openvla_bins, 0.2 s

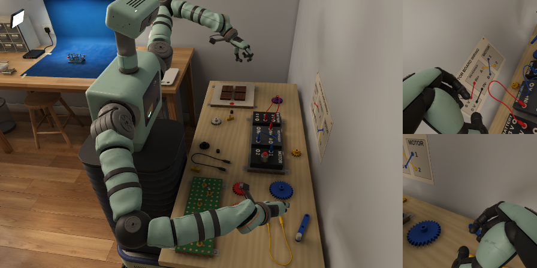R 227 229 935, 8 14 99, 100 -1 -8, 14, tips 14 21 91, 14 58 92, 5 37 62. L 191 -314 1267, 28 84 47, -72 -14 68, 14, tips 14 -21 91, 14 -59 92, 5 -36 63. Base. Camera 907, -6 -76 -64

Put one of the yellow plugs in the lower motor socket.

129 153 141 128 128 128 45 128 128 128 128 128 128 128 128 128 128 128 128 128 128 128 45 128 128 128 128 128 128 128 128 128 128 128 128
